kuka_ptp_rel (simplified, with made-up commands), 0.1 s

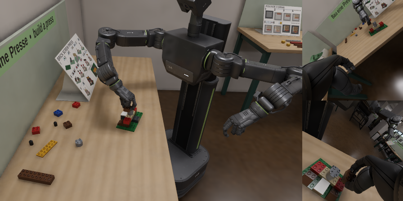R joints 94 30 -104 93 129 -63 -71, 451 -25 117, -1 -1 -100, -51 86 0, 25, tips 12 21 104, 20 58 106, 6 59 105, -9 34 48, -18 34 43. L joints 87 119 -80 122 116 -64 -36, 311 441 201, 0 0 -100, -82 58 0, 40, tips 13 -13 104, 20 -65 105, 5 -65 105, -8 -34 55, -18 -33 50. Torso joints 615. Base. Camera 984 639 737, -60 -57 -56, -73 68 8

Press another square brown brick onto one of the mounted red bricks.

R: PTP_REL {A1 -1.05, A2 -0.21, A3 -0.11, A4 -0.40, A5 -0.59, A6 0.43, A7 -0.50}
R: GRIP(10.5)
R: SET_thumb({thumb_x 1.2, thumb_y 0.0, thumb_z 0.0})
R: SET_ring({ring_x -0.4, ring_y 0.9, ring_z -1.2})
L: GRIP(39.8)
